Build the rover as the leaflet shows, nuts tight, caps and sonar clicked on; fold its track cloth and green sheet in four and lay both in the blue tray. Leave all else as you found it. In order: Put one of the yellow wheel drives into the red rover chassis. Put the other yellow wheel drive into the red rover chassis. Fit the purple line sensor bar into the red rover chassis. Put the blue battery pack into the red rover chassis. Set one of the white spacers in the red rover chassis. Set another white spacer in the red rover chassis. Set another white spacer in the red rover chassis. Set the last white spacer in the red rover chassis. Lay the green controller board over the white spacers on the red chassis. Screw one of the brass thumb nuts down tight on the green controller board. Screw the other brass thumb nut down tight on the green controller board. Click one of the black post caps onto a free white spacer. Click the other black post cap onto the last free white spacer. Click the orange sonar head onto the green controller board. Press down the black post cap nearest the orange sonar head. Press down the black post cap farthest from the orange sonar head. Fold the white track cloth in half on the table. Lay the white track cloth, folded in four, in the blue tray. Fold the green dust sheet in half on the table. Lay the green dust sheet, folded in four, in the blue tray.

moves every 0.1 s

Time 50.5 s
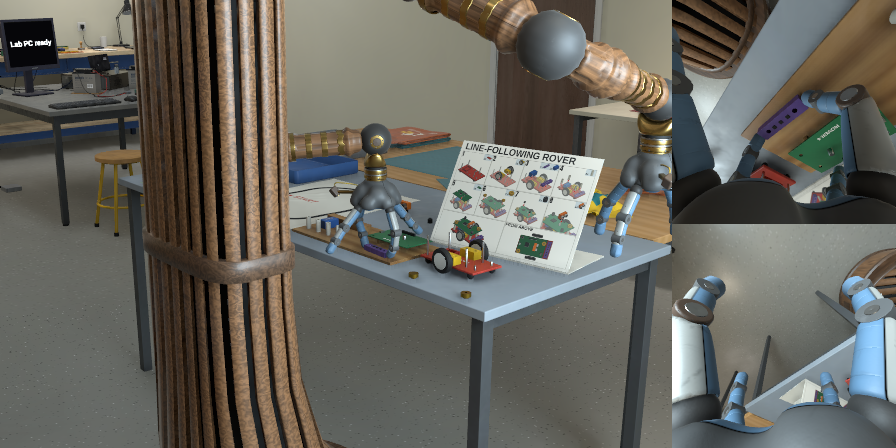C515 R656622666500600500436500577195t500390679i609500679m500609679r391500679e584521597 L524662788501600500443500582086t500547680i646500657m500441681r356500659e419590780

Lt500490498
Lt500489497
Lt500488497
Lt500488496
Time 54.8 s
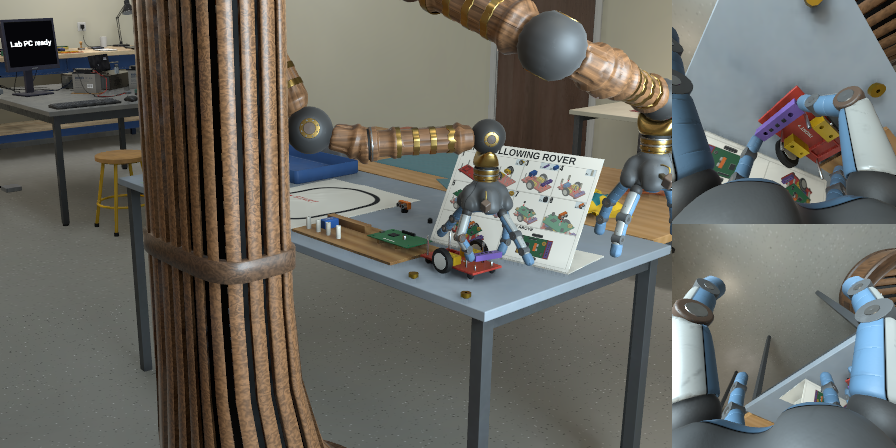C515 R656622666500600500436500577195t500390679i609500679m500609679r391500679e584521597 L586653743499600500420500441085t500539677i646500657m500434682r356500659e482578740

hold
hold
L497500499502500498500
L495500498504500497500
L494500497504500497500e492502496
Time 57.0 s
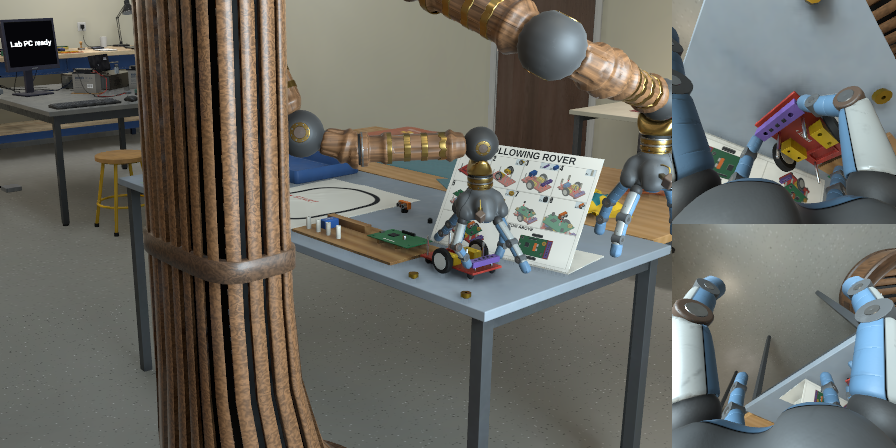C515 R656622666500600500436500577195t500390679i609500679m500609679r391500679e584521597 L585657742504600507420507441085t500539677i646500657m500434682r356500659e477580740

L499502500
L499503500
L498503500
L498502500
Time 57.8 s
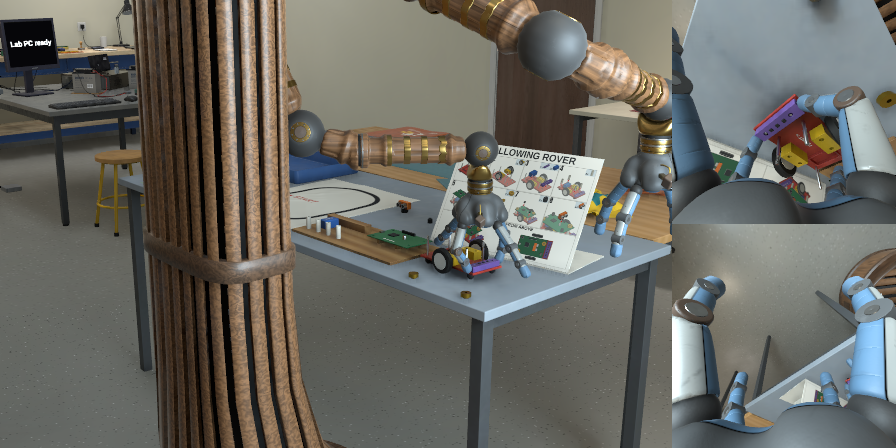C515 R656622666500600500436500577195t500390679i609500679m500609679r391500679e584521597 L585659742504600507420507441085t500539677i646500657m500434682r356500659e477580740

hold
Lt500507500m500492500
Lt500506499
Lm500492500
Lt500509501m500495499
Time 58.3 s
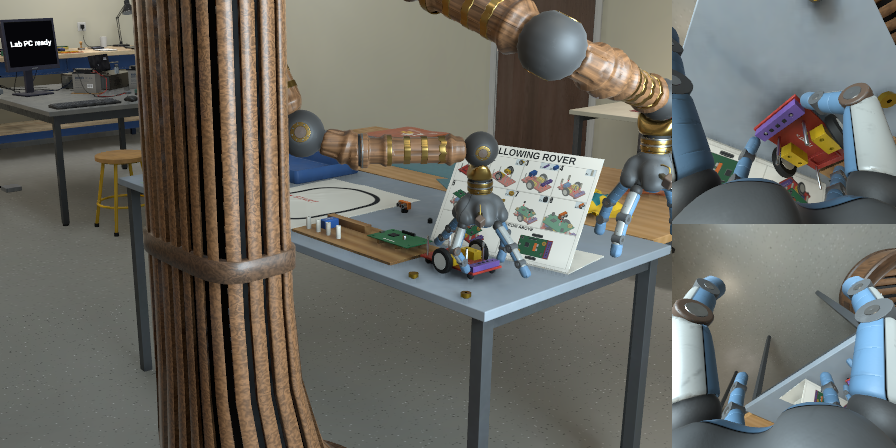C515 R656622666500600500436500577195t500390679i609500679m500609679r391500679e584521597 L585659742504600507420507441099t500545676i646500657m500426682r356500659e477580740

Lt500509502
Lm500497498
Lt500503502
Lt500502501m500499499
Lm500501499
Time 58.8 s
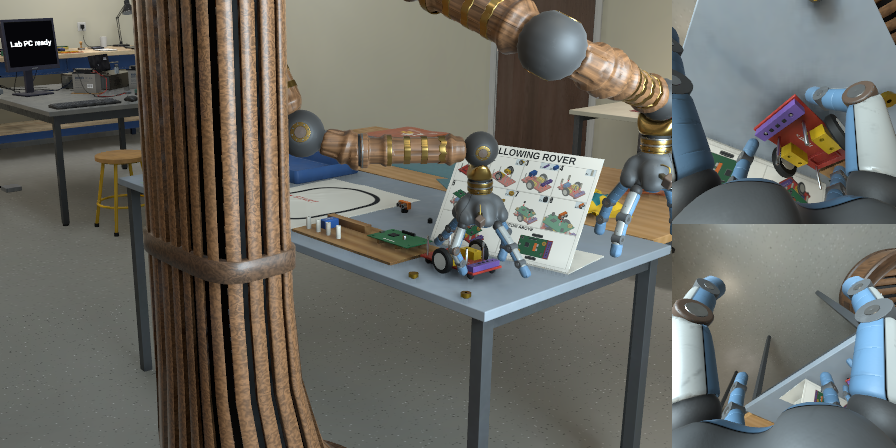C515 R656622666500600500436500577195t500390679i609500679m500609679r391500679e584521597 L585659742504600507420507441110t500555679i646500657m500425679r356500659e477580740

Lm500502499
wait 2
L498485500
L498471500
L497467501498502501500
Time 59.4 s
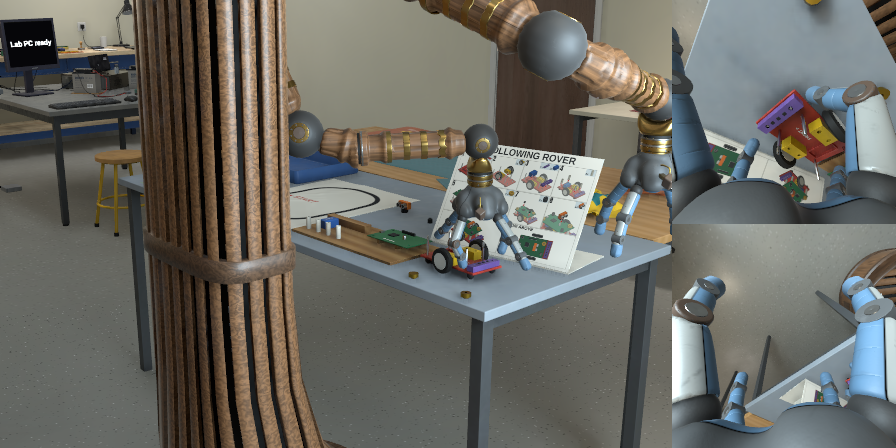C515 R656622666500600500436500577195t500390679i609500679m500609679r391500679e584521597 L585653742504600507420508441109t500555679i646500657m500426679r356500659e476580740

L494468503496504503500
L492468506496504503500
L490470507496503503500
L492482504
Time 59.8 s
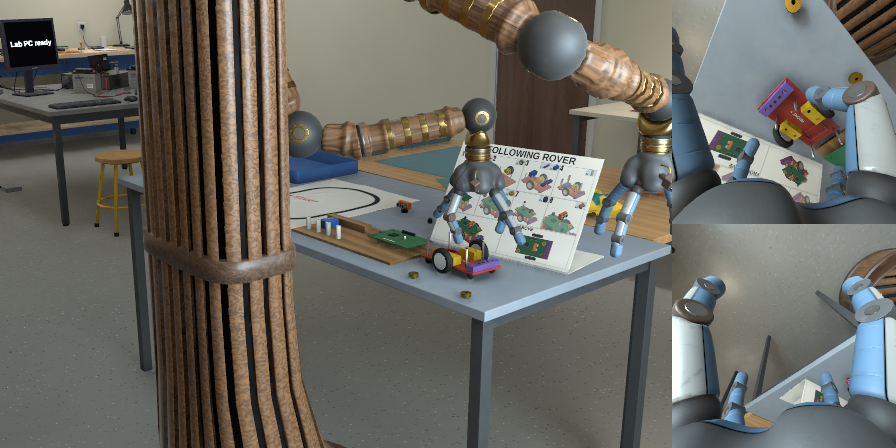C515 R656622666500600500436500577195t500390679i609500679m500609679r391500679e584521597 L582639744501600501416502445109t500555679i646500657m500425679r356500659e476580741

L496494502499501501500
L498499500
hold
hold
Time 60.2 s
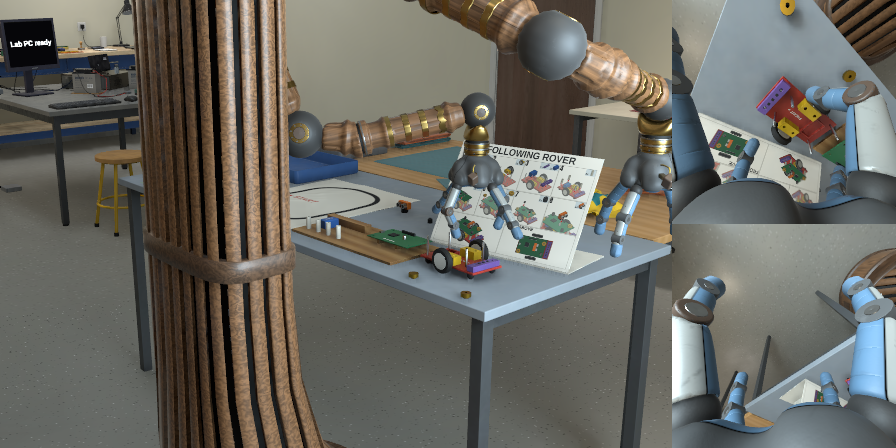C515 R656622666500600500436500577195t500390679i609500679m500609679r391500679e584521597 L581638744501600500416500446109t500555679i646500657m500425679r356500659e477580741

hold
L492498508500503500500t500494500m500506500
L483497516500506500500t500489500m500511500e490506505
L474497524500509500500t500488500m500512500
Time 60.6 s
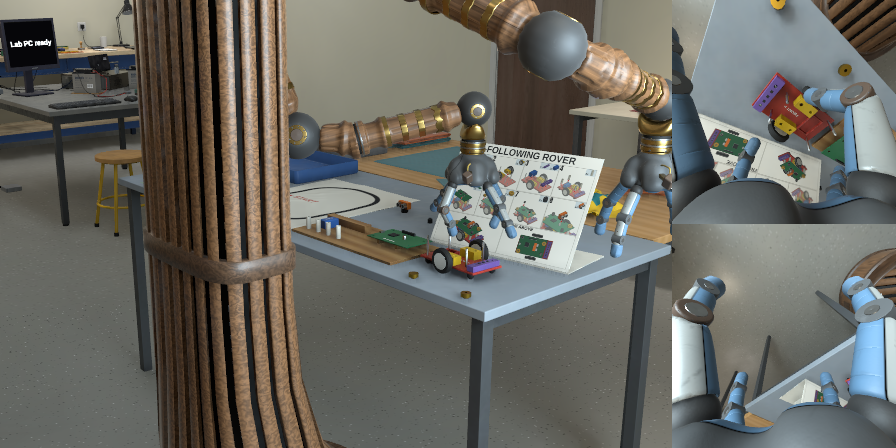C515 R656622666500600500436500577195t500390679i609500679m500609679r391500679e584521597 L578638747501600500413500450099t500549679i646500657m500430679r356500659e474582743

L468497530500512500500t500488500m500512500
L467497534500513500500t500489500m500512500
L466498534500513501500t500495500m500512500
L467499534500513501500t500496500m500512500
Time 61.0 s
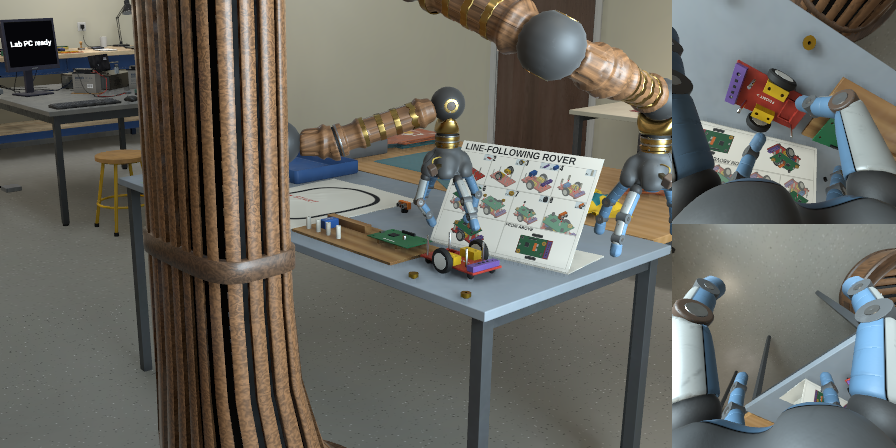C515 R656622666500600500436500577195t500390679i609500679m500609679r391500679e584521597 L564636762501600500405501468070t500535679i646500657m500445679r356500659e461588753

L467499534500513501500m500512500
L468498534500513501500m500512500
L468499534500513500500m500512500
L468499534500513500500t500499499m500502499
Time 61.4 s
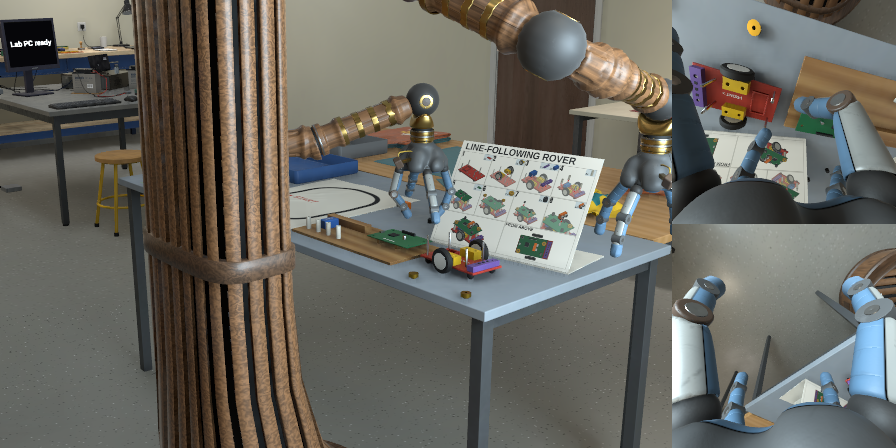C515 R656622666500600500436500577195t500390679i609500679m500609679r391500679e584521597 L550636777501600500401501488054t500534679i646500657m500459679r356500659e449591762

L468499535500512501500t500495498i497500503m500506497r501500500
L468500535500512501500t500501500i500500501m500505500r498500498
L468500535501513500500t500499499i499500501m500505499r498500498
L469500535501513500500t500495498i496500503m500509497r499500499
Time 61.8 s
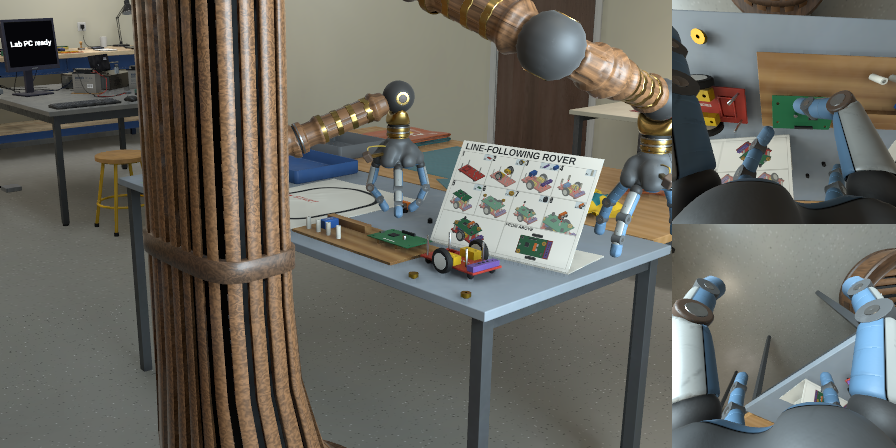C515 R656622666500600500436500577195t500390679i609500679m500609679r391500679e584521597 L536636793501600500400501509047t500532678i645500658m500465678r358500661e437591770

L469500535500514500500t500501501i501500499m500500501r496500496e480499514
L468500538500514500500t500501501i503500497m500500501r496500497e480498514
L468501539500514501500t500498499i503500498m500506498r498500499e481498512
L467502542500515501500t500503501i505500496m500499501r496500496
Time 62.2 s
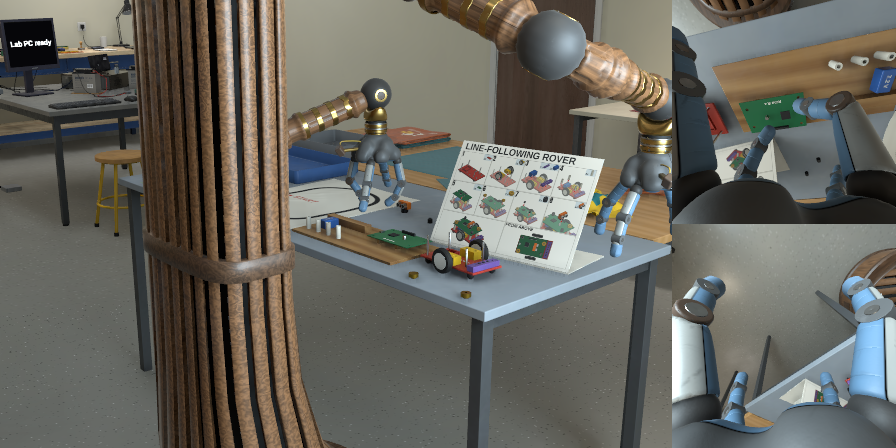C515 R656622666500600500436500577195t500390679i609500679m500609679r391500679e584521597 L523636809500600500405500530042t500530678i642500662m500468677r356500660e427591776

L466503542500515500500t500503501
L466504543501515500500r497500497
L467504542501515500500r497500497
L469505540500515500500e485497511
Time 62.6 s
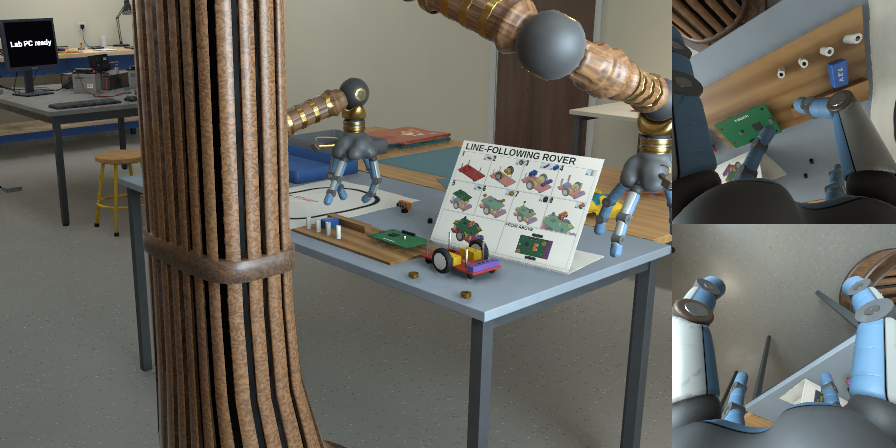C515 R656622666500600500436500577195t500390679i609500679m500609679r391500679e584521597 L509638828500600500415500553047t500533679i644500659m500466679r358500661e419589780

L470507538501515500500
L473508534501515500500r497500497
L476510530501514500500
L481514524501513499500r497500497
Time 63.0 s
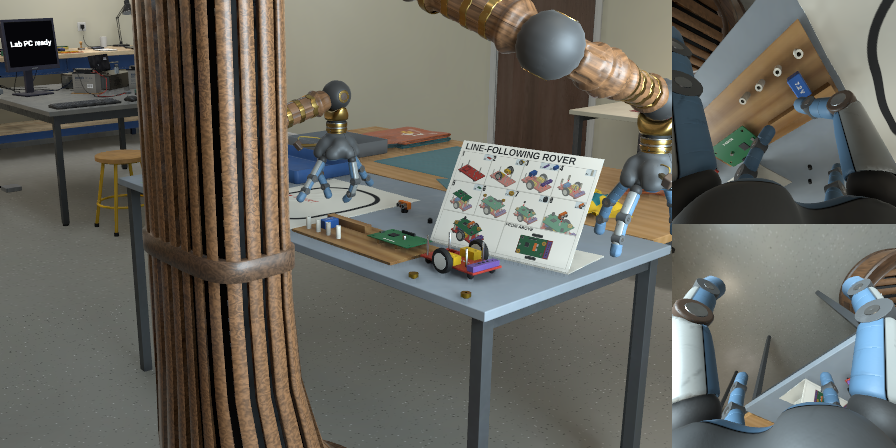C515 R656622666500600500436500577195t500390679i609500679m500609679r391500679e584521597 L497642844500600500430500571047t500533679i644500659m500466679r359500662e413588785

L484518518500512499500r497500497
L489522511500508500500r497500497
L493523507501504500500r497500497
L497514503r497500497
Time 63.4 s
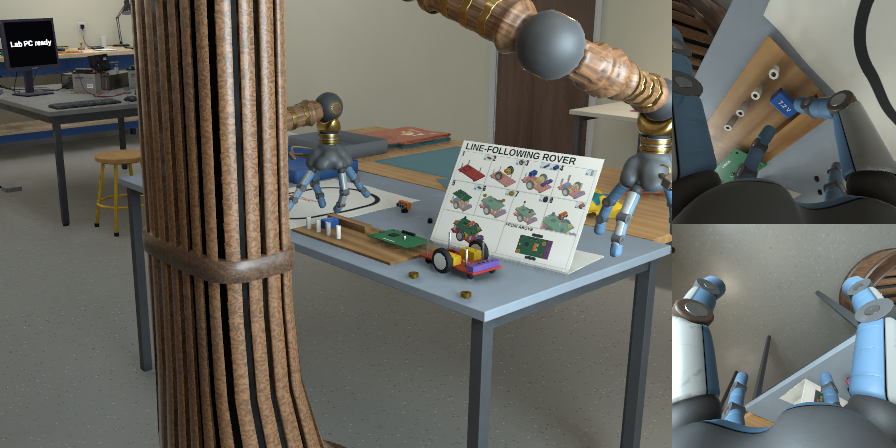C515 R656622666500600500436500577195t500390679i609500679m500609679r391500679e584521597 L493651850500600499440500580047t500533679i644500659m500466679r362500664e409586788

hold
Lr495500496
hold
L498500500
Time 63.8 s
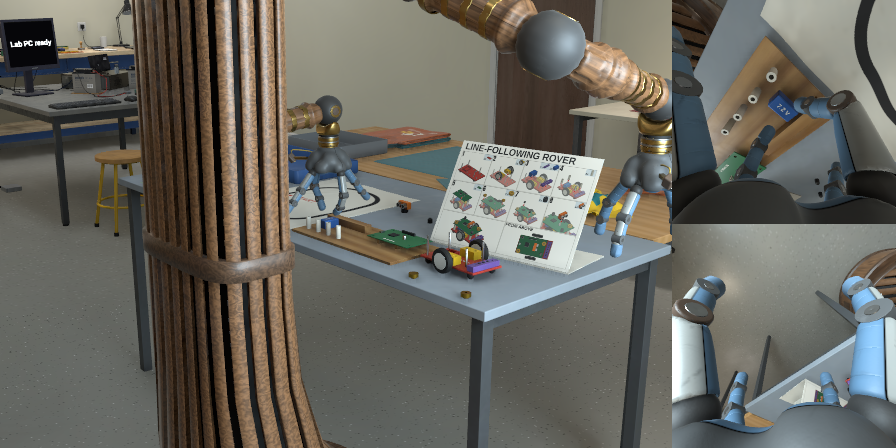C515 R656622666500600500436500577195t500390679i609500679m500609679r391500679e584521597 L493652850500600500440500580047t500533679i644500659m500466679r360500663e408586788

Lr495500496
Lr496500496
hold
hold
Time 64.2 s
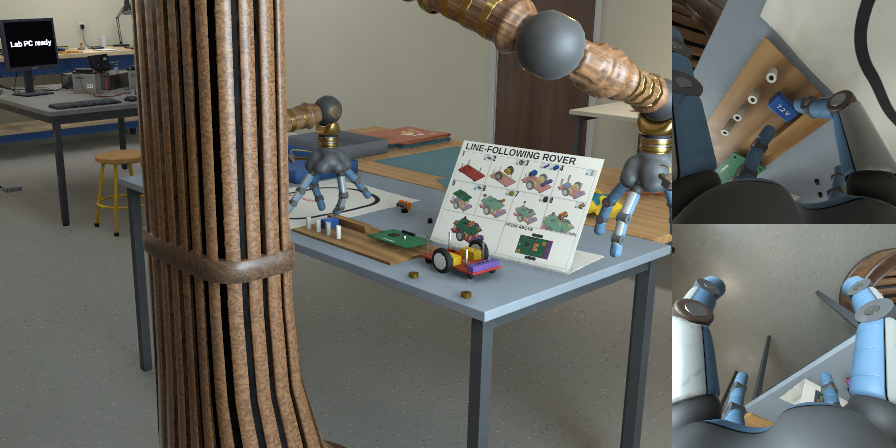C515 R656622666500600500436500577195t500390679i609500679m500609679r391500679e584521597 L492652850500600500440500580047t500533679i644500659m500466679r356500659e408586788

L500502499500501500500t500498500m500502500
L500506499t500498499i501500499m500504498
L501510499t500499500i502500498m500502500
L501512499t500498499i501500499m500504499r501500501
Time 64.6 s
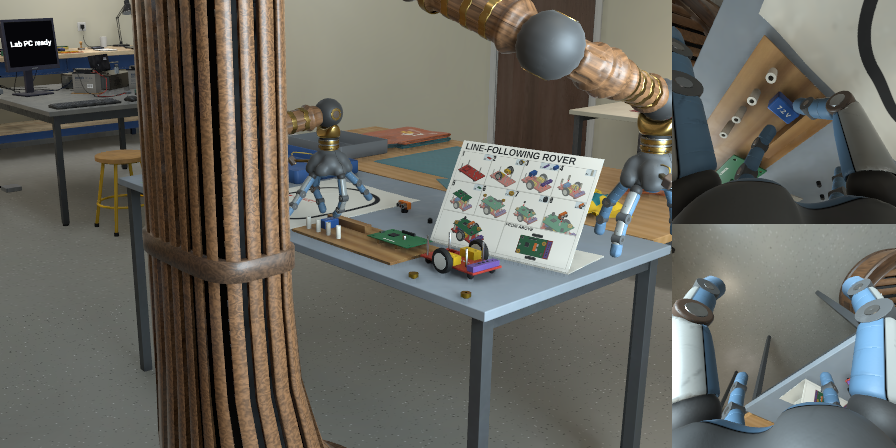C515 R656622666500600500436500577195t500390679i609500679m500609679r391500679e584521597 L493655850500600500440500580043t500532678i644500660m500469678r355500658e409586788

L500513499500501499500t500495498i499500501m500507497r506500505
L499513500t500499500i502500498m500501500r499500500
L498510500t500502502i503500497m500497502
L498507500t500503502
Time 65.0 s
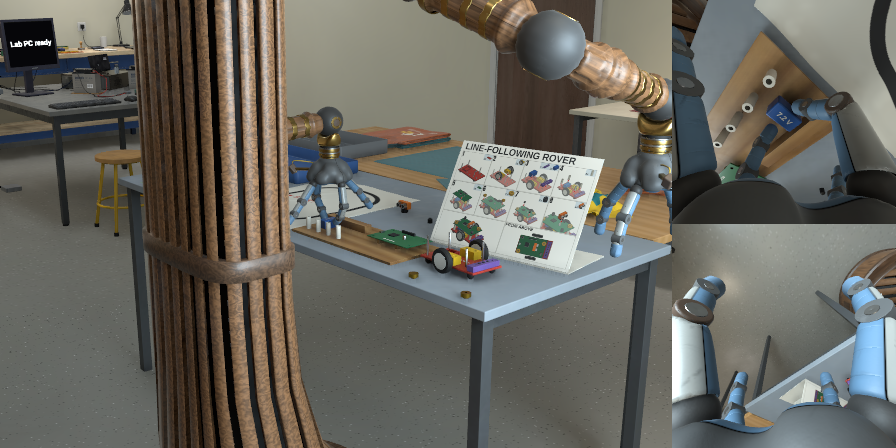C515 R656622666500600500436500577195t500390679i609500679m500609679r391500679e584521597 L493660849501600500441500581039t500530678i643500661m500471678r355500659e409586788

Li504500496m500497501
L499501500
Li505500496
Li503500497
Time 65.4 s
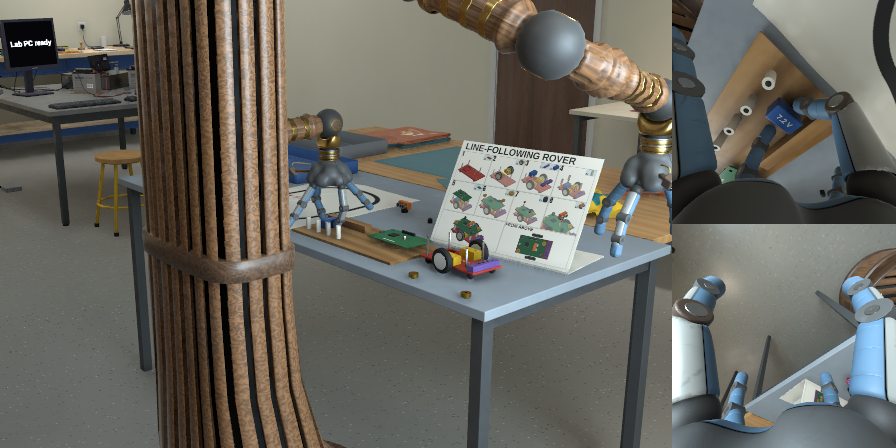C515 R656622666500600500436500577195t500390679i609500679m500609679r391500679e584521597 L493661850501600500441500581043t500531679i643500660m500468679r354500658e409586788

Lt500497500m500503500
Lt500495500i501500499m500505500
Lt500495500
Lt500495500m500505500
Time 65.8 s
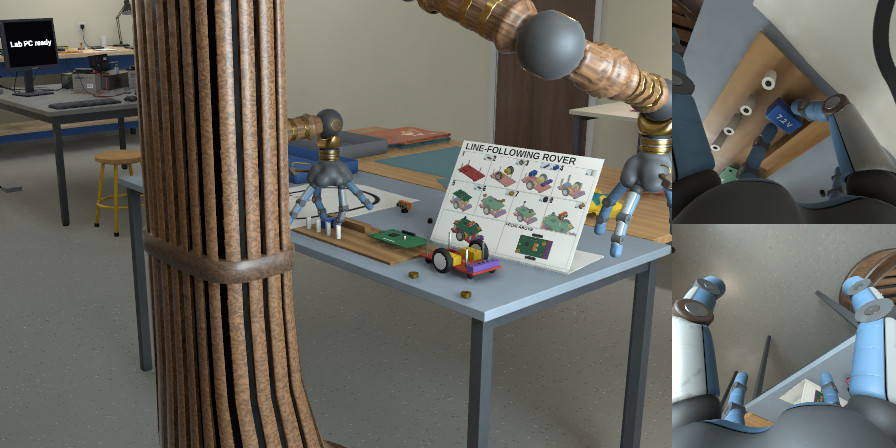C515 R656622666500600500436500577195t500390679i609500679m500609679r391500679e584521597 L493661850501600500441500581035t500527679i646500657m500472679r354500658e409586788

Lt500495500m500505500
Lt500494500m500505500
Lt500494500m500505500
Lt500499499m500502499
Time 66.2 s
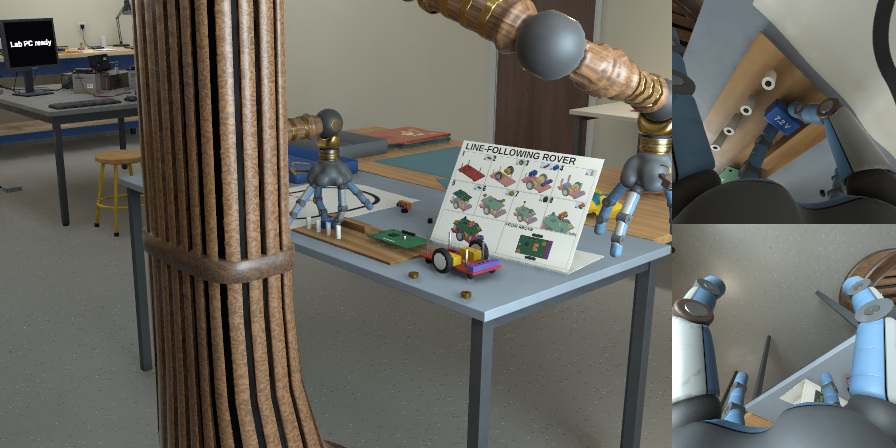C515 R656622666500600500436500577195t500390679i609500679m500609679r391500679e584521597 L493661850501600500441500581026t500522680i646500657m500476680r354500658e409586788

Lt500494496i497500502m500509495r502500502
Lt500489493i493500506m500517490r507500506
Lt500485492i492500506m500521488
Li492500506m500520489r508500506
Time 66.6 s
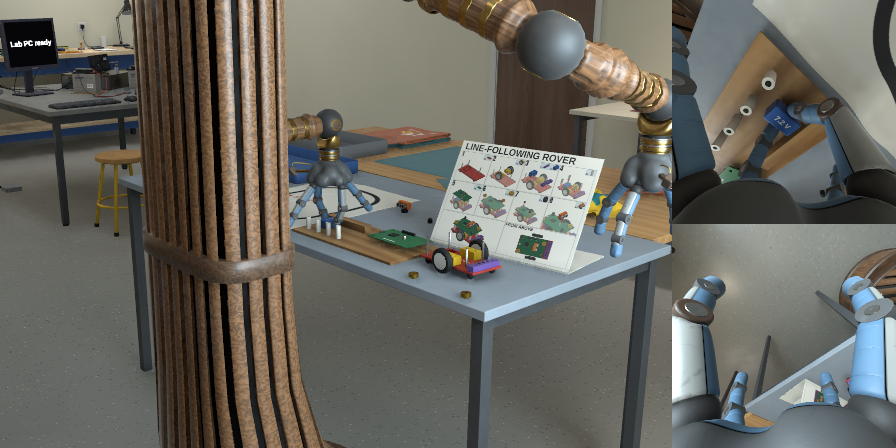C515 R656622666500600500436500577195t500390679i609500679m500609679r391500679e584521597 L493662850501600500441500581023t500521678i640500662m500478678r360500662e409586788

Li492500506r508500506
Lt500487493i492500505r508500506
Li492500505r508500505
L499497500i492500505r508500505
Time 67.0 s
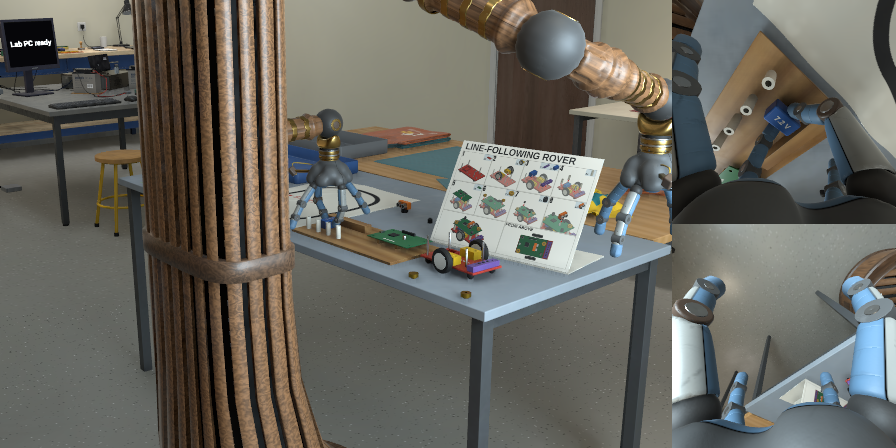C515 R656622666500600500436500577195t500390679i609500679m500609679r391500679e584521597 L493661850501600500441500581023t500521678i630500669m500478678r369500669e409586788

L499489500i492500505r508500505
L499479499i492500505r508500505
L501469496i491500504r506500503
L505464490i492500504r503500501
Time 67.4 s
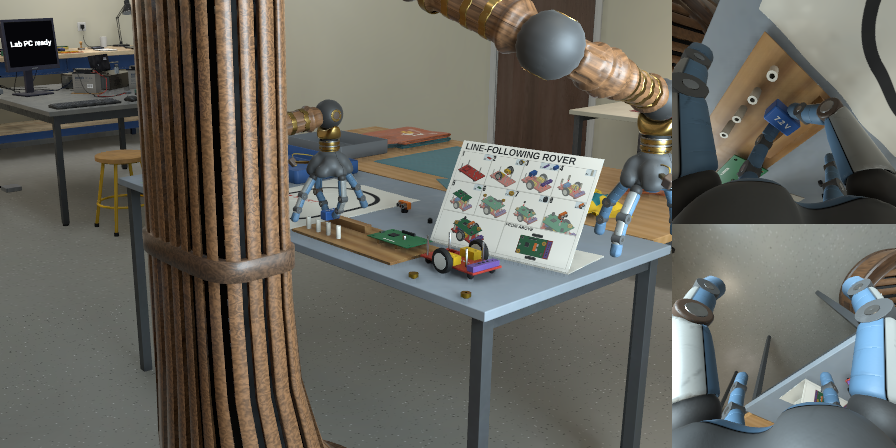C515 R656622666500600500436500577195t500390679i609500679m500609679r391500679e584521597 L494653849501600500441500581023t500521678i621500675m500478678r378500675e408586788

L514467479e508502500
L522473469r503500501e513503498
L525481466r504500502e517505494
L526488468e520505493
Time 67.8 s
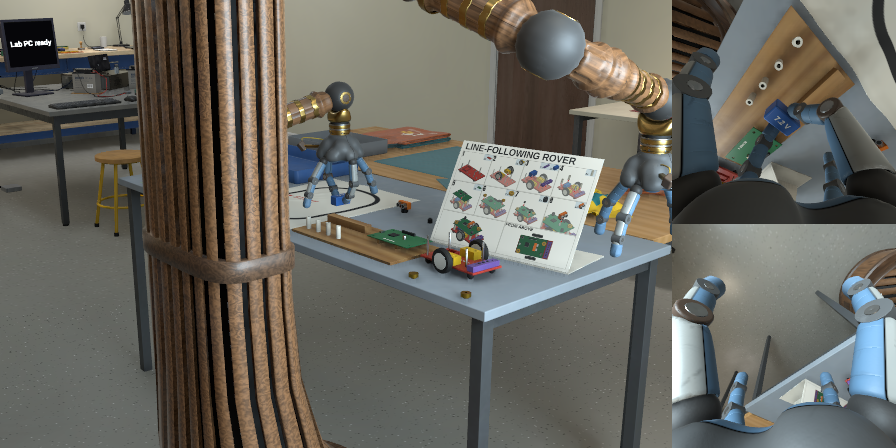C515 R656622666500600500436500577195t500390679i609500679m500609679r391500679e584521597 L502641837501600501441500581023t500521678i616500677m500478678r382500676e412587787

L527493468e522505492
L527494468e524505490
L528495467e526505488
L529495466e528505487
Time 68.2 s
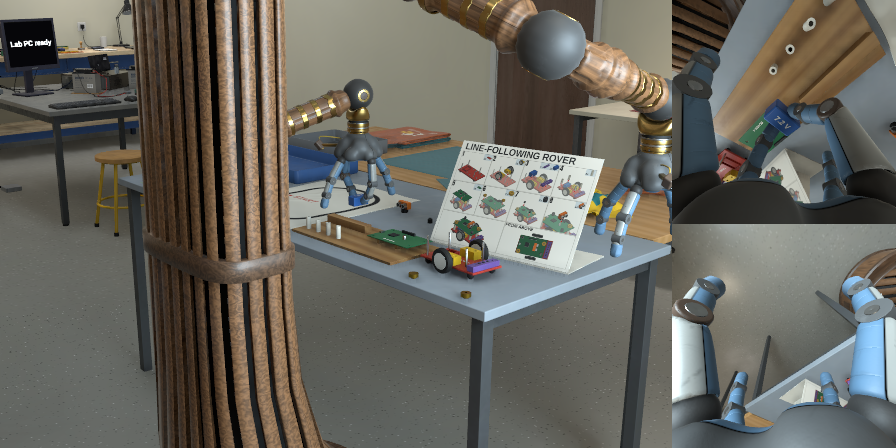C515 R656622666500600500436500577195t500390679i609500679m500609679r391500679e584521597 L515638822501600500441500581023t500521678i616500677m500478678r383500677e421589783

L530495466500500501500e530505485
L531496466
L531497465
L531497465
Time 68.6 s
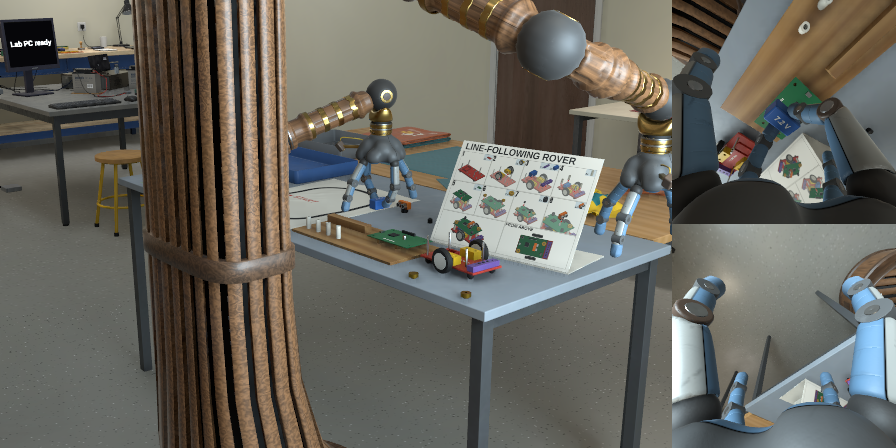C515 R656622666500600500436500577195t500390679i609500679m500609679r391500679e584521597 L529637807499600500441499581023t500521678i616500677m500478678r383500677e433591775

L531497466
L531498467500499499500
L531499466
L531499467
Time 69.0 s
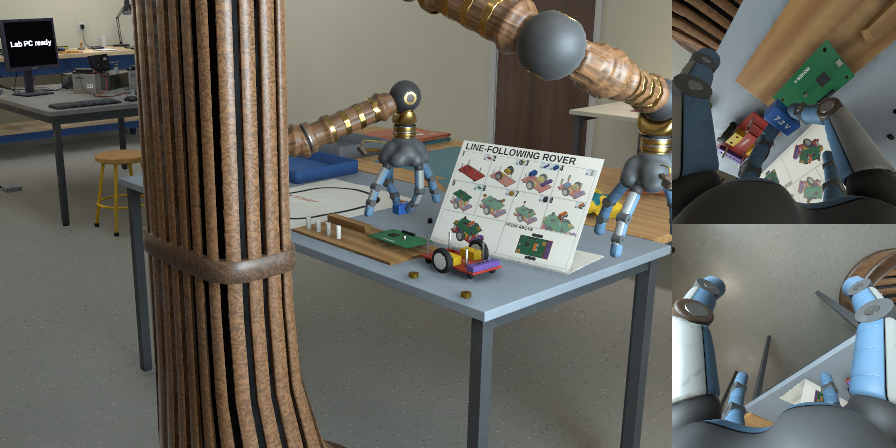C515 R656622666500600500436500577195t500390679i609500679m500609679r391500679e584521597 L544636792500600500440500580023t500521678i616500677m500478678r383500677e446591765

L535500466
L537502466e538491467
L535505469
L530508474
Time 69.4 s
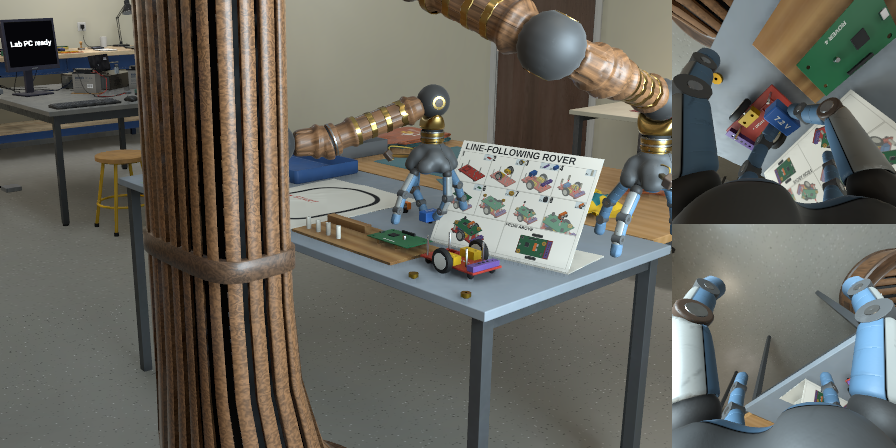C515 R656622666500600500436500577195t500390679i609500679m500609679r391500679e584521597 L560638777499600500440500580023t500521678i615500677m500478678r383500677e461588752

L521517484
L514526491
L507529496
L502526499
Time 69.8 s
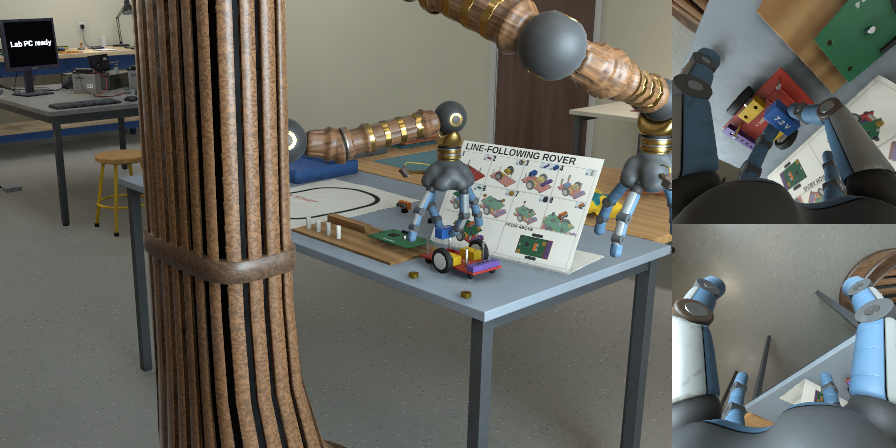C515 R656622666500600500436500577195t500390679i609500679m500609679r391500679e584521597 L568648771499600500440499580023t500521678i615500677m500478678r383500677e466585748

L500516501
hold
hold
hold
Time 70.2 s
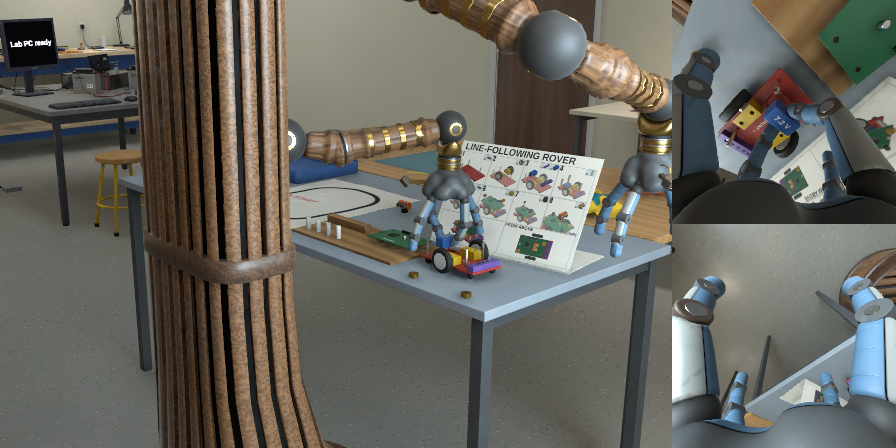C515 R656622666500600500436500577195t500390679i609500679m500609679r391500679e584521597 L568652771500600500440500580023t500521678i615500677m500478678r383500677e466586749

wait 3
L498499500
hold
hold
L498502500
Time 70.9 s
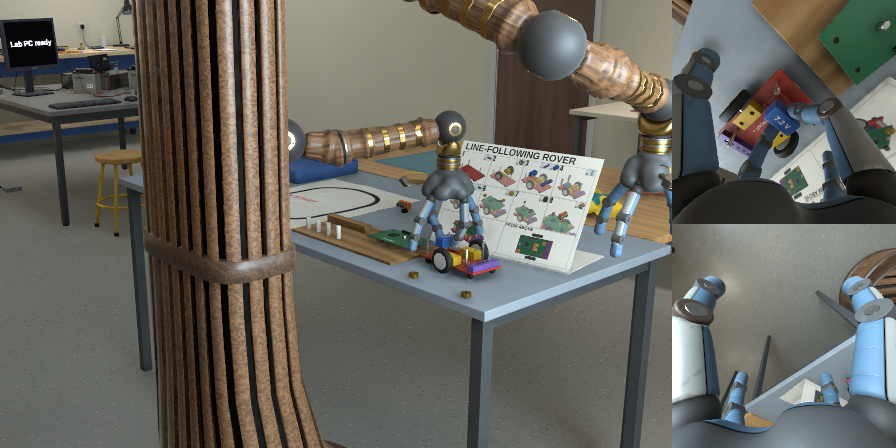C515 R656622666500600500436500577195t500390679i609500679m500609679r391500679e584521597 L568652771500600500440500580023t500521678i615500677m500478678r383500677e466586749

L498504501500501500500
L498505501
L499505500
L499504500
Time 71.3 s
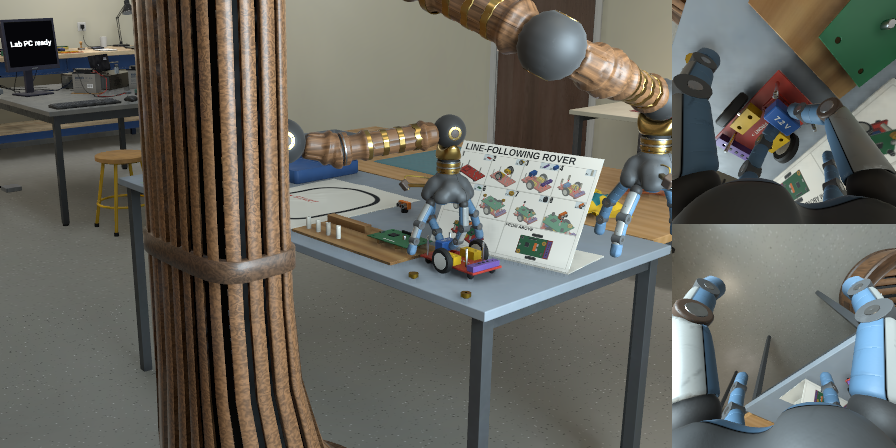C515 R656622666500600500436500577195t500390679i609500679m500609679r391500679e584521597 L568655772500600500441500581023t500521678i615500677m500478678r383500677e466586749

L498503500
L498503500
L498503500
L499502500
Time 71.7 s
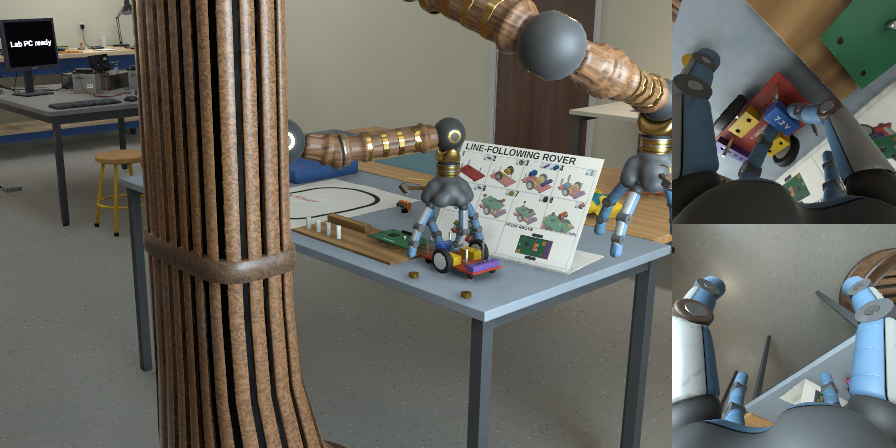C515 R656622666500600500436500577195t500390679i609500679m500609679r391500679e584521597 L568657772500600500441500581023t500521678i615500677m500478678r383500677e465586750

L499502500
L499502500
hold
hold
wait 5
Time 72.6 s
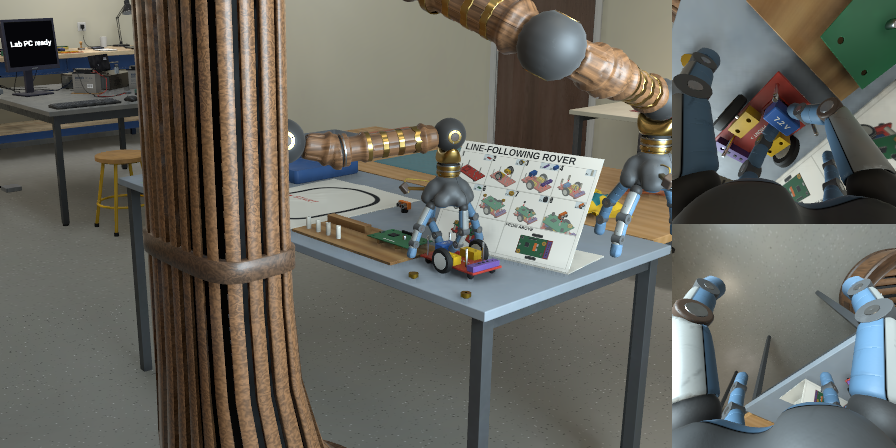C515 R656622666500600500436500577195t500390679i609500679m500609679r391500679e584521597 L568657772500600500441500581023t500520678i615500677m500478678r383500677e466586750

L498501500
L498500500
hold
L499500500
hold
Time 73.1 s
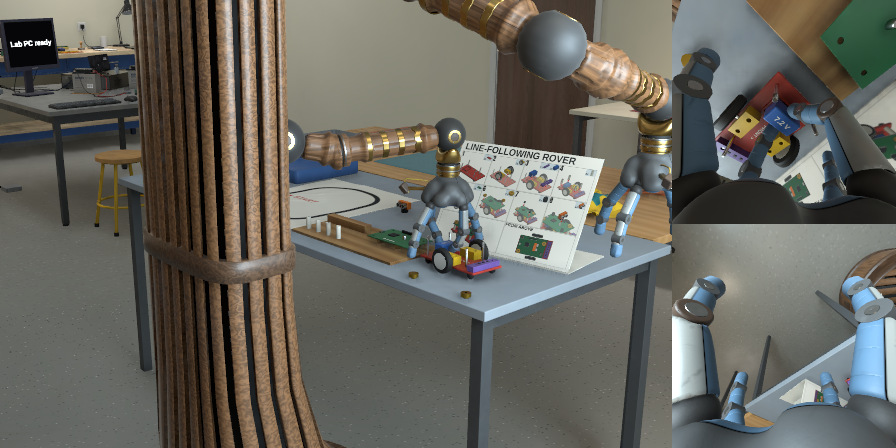C515 R656622666500600500436500577195t500390679i609500679m500609679r391500679e584521597 L568657772500600500441500581023t500520678i615500677m500478678r383500677e466586750

hold
Lt500505499m500496500r501500500
hold
Lt500505499
Lt500506500m500496500
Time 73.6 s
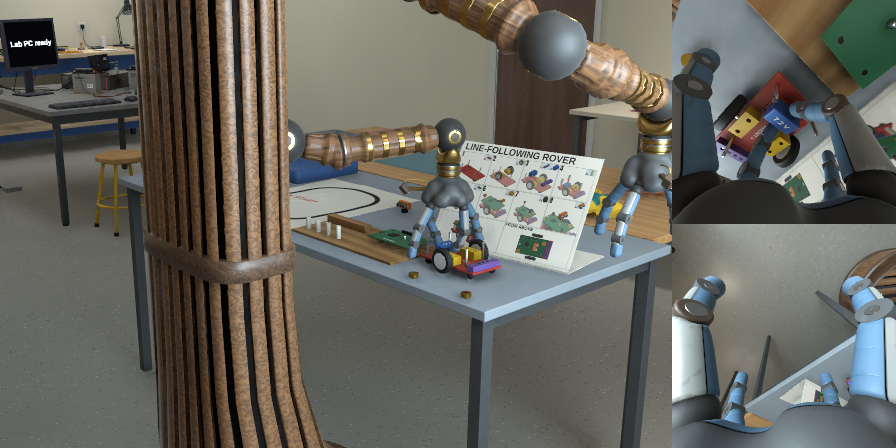C515 R656622666500600500436500577195t500390679i609500679m500609679r391500679e584521597 L568657772500600500441500581031t500525677i615500677m500474678r385500677e466586750

Lt500506501m500496500
Lt500504501m500496500
Lt500502501m500495500
Lt500501501m500497500
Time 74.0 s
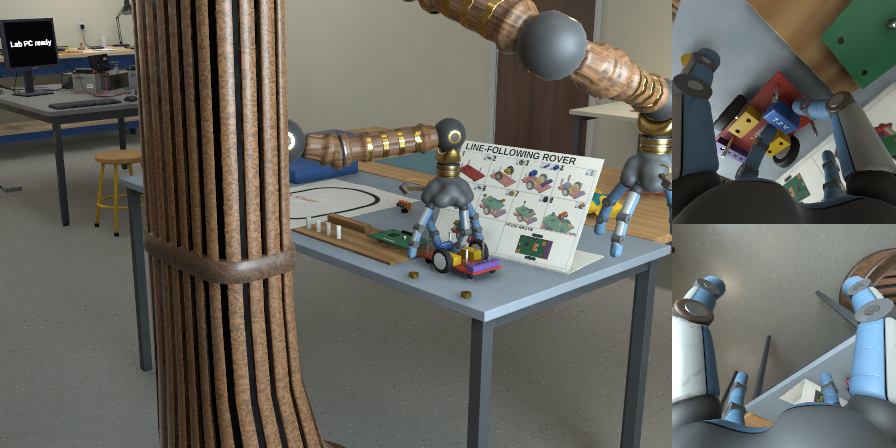C515 R656622666500600500436500577195t500390679i609500679m500609679r391500679e584521597 L568657772500600500441500581041t500531678i615500677m500469678r385500677e465586750

Lt500501501
hold
Lt500501500
Lm500500501
hold
L499499499
L500499498
L500499498
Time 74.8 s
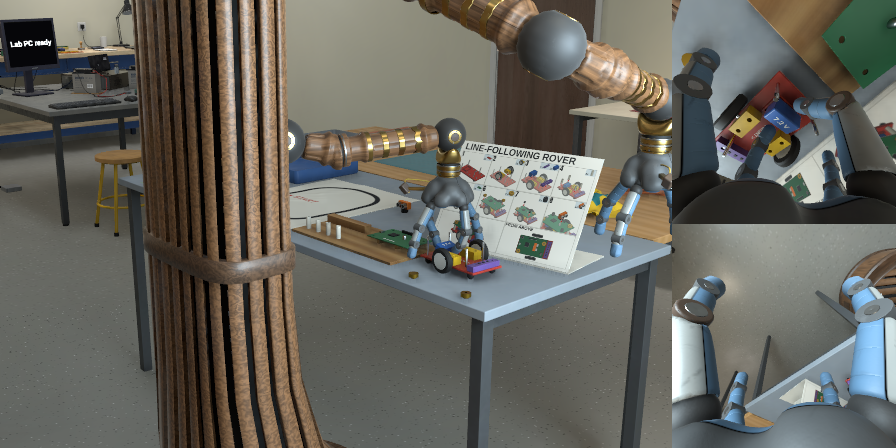C515 R656622666500600500436500577195t500390679i609500679m500609679r391500679e584521597 L568657771500600500441500581045t500532679i615500677m500468679r385500677e466586750

L500499499
L499499499
hold
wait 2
Lt500496501m500503500
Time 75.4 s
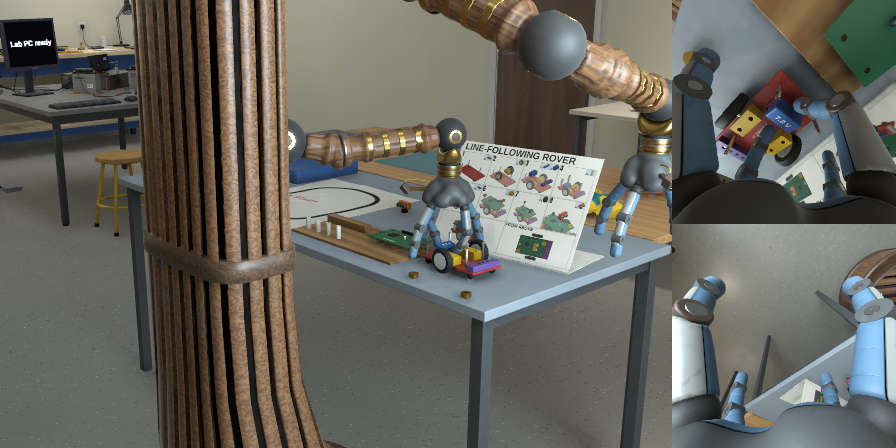C515 R656622666500600500436500577195t500390679i609500679m500609679r391500679e584521597 L568657771500600500441500581045t500532679i615500677m500468679r385500677e466586749

hold
Lt500496501
Lt500496500m500503500
Lt500496500m500503500
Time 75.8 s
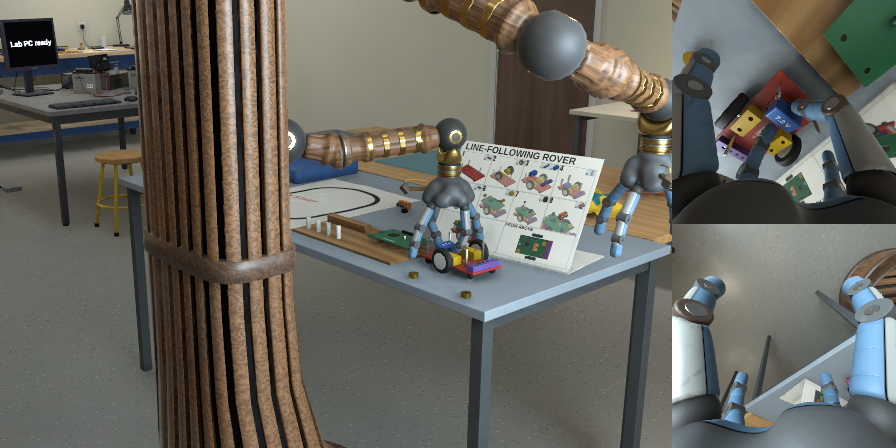C515 R656622666500600500436500577195t500390679i609500679m500609679r391500679e584521597 L568657771500600500441500581037t500527680i615500677m500471679r385500677e466586749

Lt500496500m500503500
Lt500496500m500503500
Lt500496500m500503500
Lt500495499m500503500
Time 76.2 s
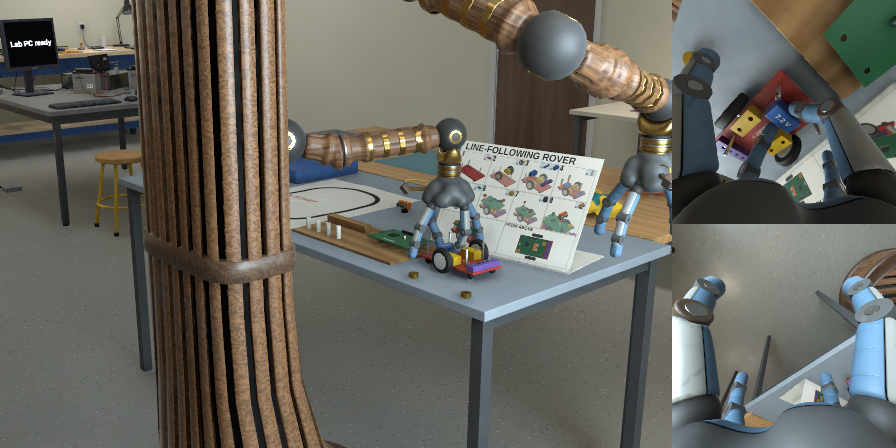C515 R656622666500600500436500577195t500390679i609500679m500609679r391500679e584521597 L568657771500600500441500581029t500523680i615500677m500474679r385500677e466586749

Lt500495500m500503500
Lm500503500
Lt500494499
Lt500503499m500497500
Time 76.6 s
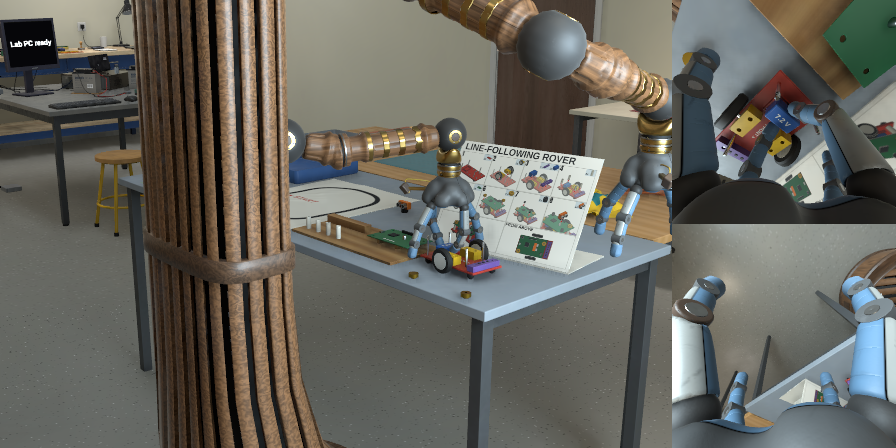C515 R656622666500600500436500577195t500390679i609500679m500609679r391500679e584521597 L568657771500600500441500581025t500521682i615500677m500476680r385500677e466586749

Lt500503500
Lt500503500
Lt500504500m500497500
Lm500497500
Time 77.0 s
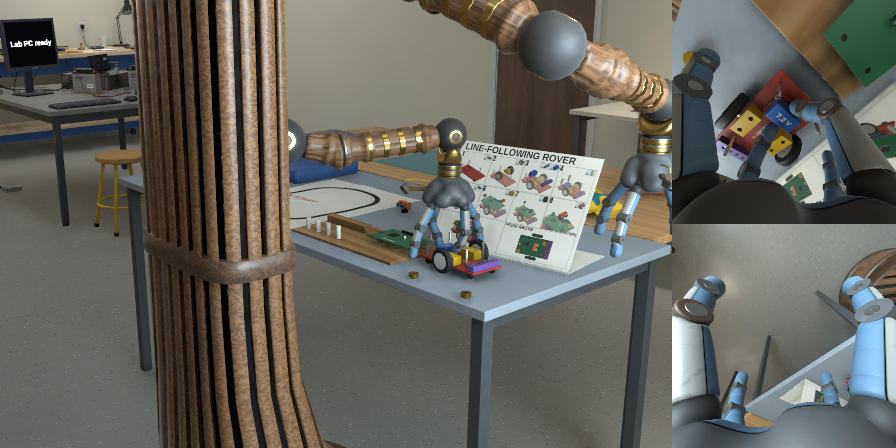C515 R656622666500600500436500577195t500390679i609500679m500609679r391500679e584521597 L569657771500600500441500581033t500526681i615500677m500473680r385500677e466586749

Lt500504499
Lt500504499m500497500
Lm500497500
Lt500504499m500497500
